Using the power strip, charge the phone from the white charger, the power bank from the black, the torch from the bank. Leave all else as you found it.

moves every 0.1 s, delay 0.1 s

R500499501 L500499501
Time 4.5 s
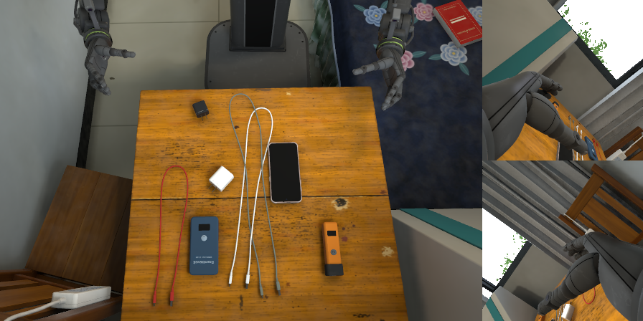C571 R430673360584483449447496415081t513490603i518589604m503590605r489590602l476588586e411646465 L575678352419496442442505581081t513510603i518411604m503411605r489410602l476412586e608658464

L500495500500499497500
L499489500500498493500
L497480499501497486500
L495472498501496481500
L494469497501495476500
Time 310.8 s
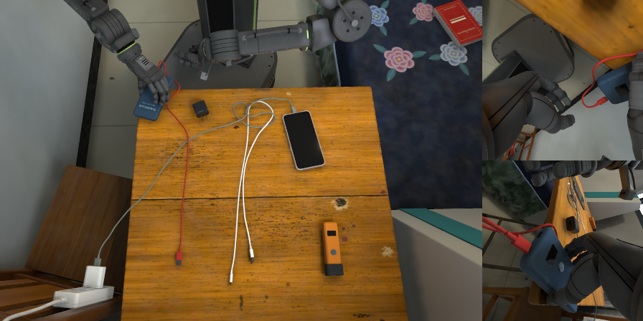C571 R439721371492589456592490463061t506503604i517576605m503578606r489575602l477566591e372677452 L457712396408523531470408477015t513474604i520447605m505447605r491467555l482468550e563672395

Lt500521502i498477502m499515481
Lt500530499i496471498m500515468
Lt501527497i494476496m501508467
Lm501503480
hold
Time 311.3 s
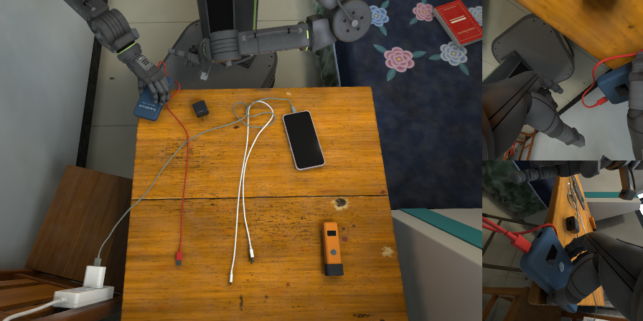C571 R439721371492589456592490463061t506503604i517576605m503578606r489575602l477566591e372677452 L457712396408522531470408477055t513506605i515414605m505463569r491467555l482468550e563672395

Lt500503499m500500495
hold
hold
R499502499 B498500500
R498502497 B496501500
R496502496 B494502500
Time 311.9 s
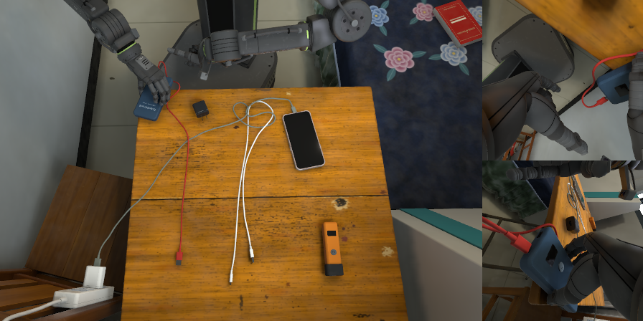C571 R439721371492589456592490463061t506503604i517576605m503578606r489575602l477566591e372677453 L457712396408522531470408477061t513511603i513411604m505463562r491467555l482468550e563672395

R495501494 B493502500
R493501493 B491502500
R492501491 B489503500
R490501490 B488504500
R490501489 B487504500
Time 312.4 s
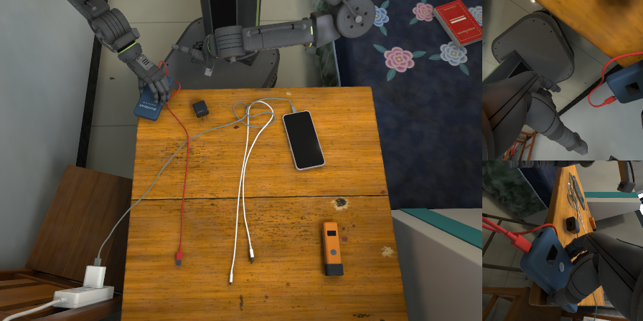C571 R440721372491589456592490462061t506503604i517576605m503578606r489575602l477566591e374676454 L460712400408523531469408477061t513511603i513411604m505463562r491467555l482468550e566672398

R488502488 B486504501
R487502487 B485504501
R487501486 B485504500
R487501486 B485504500
R486501486 B485504500
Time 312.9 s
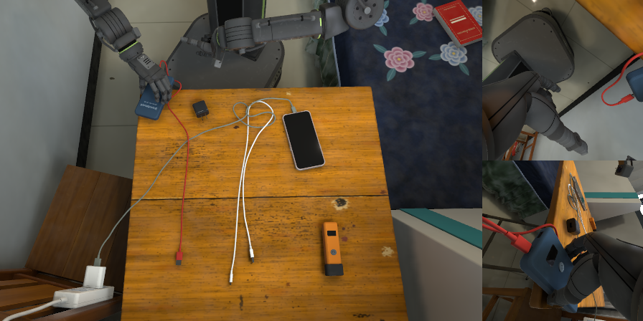C571 R440721372491589456592490462061t506503604i517576605m503578606r489575602l477566591e378673457 L466712406408522531470408477061t513511603i513411604m505463562r491467555l482468550e571672404

R486502486 B485504500
R487502486 B485504500
R487502487 B486503500
R488501488 B487503500
R489501489 B489503500
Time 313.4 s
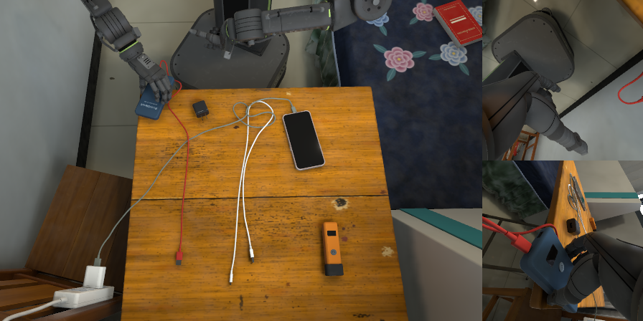C571 R440721372491589456592490462061t506503604i517576605m503578606r489575602l477566591e382670460 L472712412408522531470408477061t513511603i513411604m505463562r491467555l482468550e577672410

R490502491 B490503500
R491502492 B492502500
R492502494 B493502500
R494502495 B495501500
R495502497 B497501500
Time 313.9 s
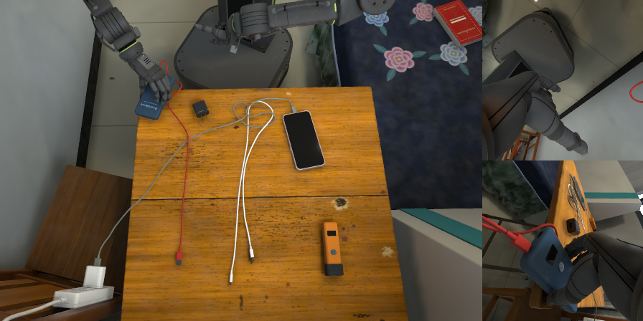C571 R440720372491589456592490463061t506503604i517576605m503578606r489575602l477566591e386668461 L475712416408522531470408477061t513511603i513411604m505463562r491467555l482468550e581672414

hold
hold
hold
R500499501500500500500m500481497r501495500
R500500501t507540492i500477498m500483497r501497500l500502500
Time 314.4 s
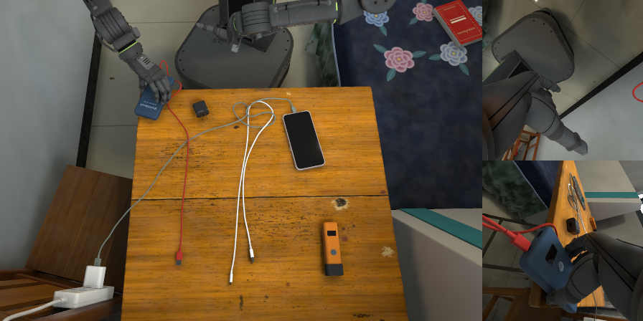C571 R440720372491589456592491462061t507503604i518576605m503578606r489575602l477566591e386667461 L476712416408522531470408477061t513511603i513411604m505463562r491467555l482468550e581672415

Rt506520501i500491502m500494499r501503501l500508500
Rt505497502i500505501m500505499r500507500l500516497
R500500501t505490500i499507500m500508499r500511500l500516496
Rt506488499i499508499m500507499r500510499
Rt506489498r500505500l500505498
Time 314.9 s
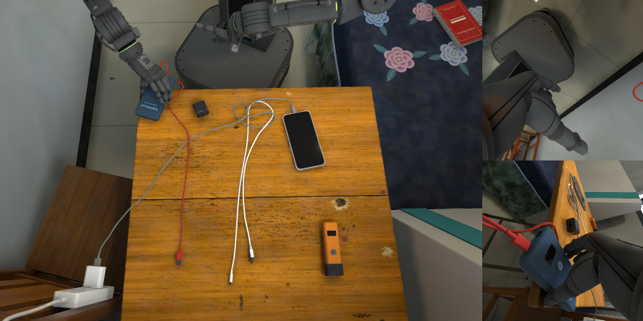C571 R440720372491589456592491463072t509498605i518582606m504584606r489584602l477583588e386667461 L476712416408522531470408477061t513511603i513411604m505463562r491467555l482468550e581672415

Rt506492498i500502500m500501500
hold
Rt504497499
Rt504499500
Rt503501500
Rt503502501
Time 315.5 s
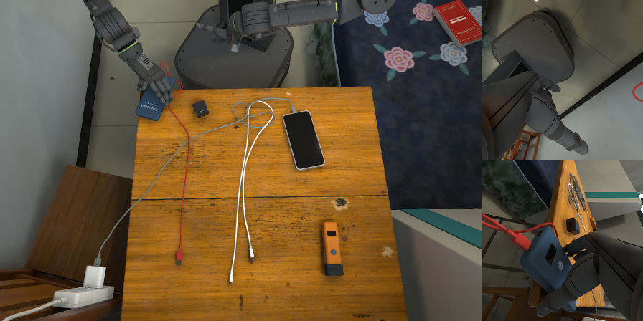C571 R440720372491589456592491463081t513488603i517586605m504586605r489587602l477586587e386667461 L476712416408522531470408477061t513511603i513411604m505463562r491467555l482468550e581672415

Rt502503501
Rt502504501 Le501491487
Rt502505501 Le501482476
Rt502505502 Le501476469
Rt502506502 Le499474468
Rt502506502 Le497474470
